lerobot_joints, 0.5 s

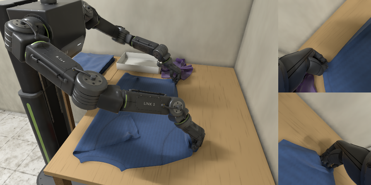R joints 68 23 -89 52 49 -41 48, 691 -171 14, 1 0 -100, 100 -1 1, 0, tips 11 43 103, 18 42 106, 3 40 106, -11 38 102, -24 40 92. L joints 32 49 -45 88 38 -52 32, 574 314 14, 1 0 -100, -100 1 -1, 0, tips 15 -43 100, 19 -50 107, 4 -43 104, -10 -40 102, -23 -42 92. Torso joints 744. Base. Camera 610 -768 612, -19 82 -54, 97 23 0
{"right_j1.pos": 67.5, "right_j2.pos": 22.6, "right_j3.pos": -89.4, "right_j4.pos": 52.0, "right_j5.pos": 49.4, "right_j6.pos": -41.5, "right_j7.pos": 48.4, "right_grip.pos": 0, "right_thumb_x.pos": 11.4, "right_thumb_y.pos": 43.2, "right_thumb_z.pos": 103.4, "right_index_x.pos": 18.5, "right_index_y.pos": 42.4, "right_index_z.pos": 105.6, "right_middle_x.pos": 2.6, "right_middle_y.pos": 39.6, "right_middle_z.pos": 106.0, "right_ring_x.pos": -10.6, "right_ring_y.pos": 37.8, "right_ring_z.pos": 101.9, "right_little_x.pos": -23.7, "right_little_y.pos": 39.9, "right_little_z.pos": 91.9, "left_j1.pos": 32.3, "left_j2.pos": 49.4, "left_j3.pos": -44.5, "left_j4.pos": 88.1, "left_j5.pos": 37.6, "left_j6.pos": -51.7, "left_j7.pos": 32.4, "left_grip.pos": 0, "left_thumb_x.pos": 14.9, "left_thumb_y.pos": -42.9, "left_thumb_z.pos": 100.2, "left_index_x.pos": 18.7, "left_index_y.pos": -49.9, "left_index_z.pos": 106.6, "left_middle_x.pos": 3.7, "left_middle_y.pos": -43.5, "left_middle_z.pos": 104.0, "left_ring_x.pos": -10.2, "left_ring_y.pos": -40.3, "left_ring_z.pos": 102.3, "left_little_x.pos": -23.2, "left_little_y.pos": -42.3, "left_little_z.pos": 92.1, "t1.pos": 743.7, "forward.pos": 0.0, "left.pos": 0.0, "turn_left.pos": 0.0}

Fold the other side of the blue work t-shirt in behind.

{"right_j1.pos": 69.3, "right_j2.pos": 25.4, "right_j3.pos": -88.7, "right_j4.pos": 57.7, "right_j5.pos": 49.4, "right_j6.pos": -45.4, "right_j7.pos": 49.3, "right_grip.pos": 0, "right_thumb_x.pos": 13.1, "right_thumb_y.pos": 36.9, "right_thumb_z.pos": 103.1, "right_index_x.pos": 17.8, "right_index_y.pos": 43.5, "right_index_z.pos": 104.7, "right_middle_x.pos": 3.4, "right_middle_y.pos": 43.2, "right_middle_z.pos": 104.2, "right_ring_x.pos": -10.6, "right_ring_y.pos": 45.5, "right_ring_z.pos": 101.9, "right_little_x.pos": -23.2, "right_little_y.pos": 47.4, "right_little_z.pos": 91.9, "left_j1.pos": 32.2, "left_j2.pos": 49.4, "left_j3.pos": -44.6, "left_j4.pos": 88.0, "left_j5.pos": 37.6, "left_j6.pos": -51.6, "left_j7.pos": 32.4, "left_grip.pos": 0, "left_thumb_x.pos": 18.4, "left_thumb_y.pos": -69.7, "left_thumb_z.pos": 80.3, "left_index_x.pos": 15.4, "left_index_y.pos": -22.1, "left_index_z.pos": 92.5, "left_middle_x.pos": 4.1, "left_middle_y.pos": -35.3, "left_middle_z.pos": 99.5, "left_ring_x.pos": -10.2, "left_ring_y.pos": -40.1, "left_ring_z.pos": 102.3, "left_little_x.pos": -23.2, "left_little_y.pos": -41.8, "left_little_z.pos": 92.1, "t1.pos": 743.5, "forward.pos": 0.1, "left.pos": 0.0, "turn_left.pos": 0.0}
